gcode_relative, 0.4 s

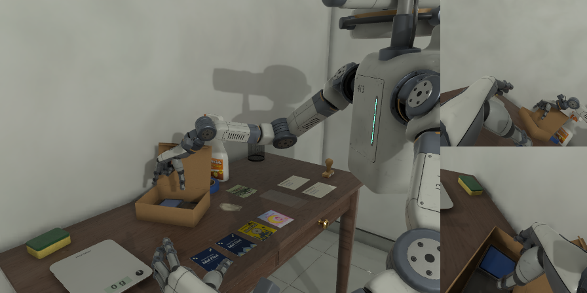R 597 -265 109, 13 1 -99, 96 -27 13, 57, tips 15 -4 125, 15 93 127, 6 44 74, -10 40 66, -22 39 59. L 481 197 158, -3 -100 -5, -94 5 -34, 96, tips 15 12 123, 21 -106 124, 4 -106 125, -13 -107 122, -28 -104 102. Camera 436 723 524, -1 -96 -29, -100 2 -3

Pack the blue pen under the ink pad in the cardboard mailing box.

T1 G91 G1 X-13.6 Y23.0 Z9.7 A-2.1 B-15.0 C2.4 S57.3
